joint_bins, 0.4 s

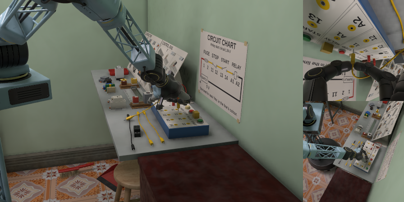R joints 87 58 56 123 -7 -1 -158, 649 -296 106, 69 23 -68, -33 94 -2, 3, tips 0 -16 158, 30 126 155, 0 11 160, -30 125 157. Torso joints 567. Camera -226 -1225 565, 58 74 -34, 79 -62 0

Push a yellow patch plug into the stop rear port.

127 132 127 125 126 126 128 0 128 128 128 128 128 128 128 128 128 128 128 128 128
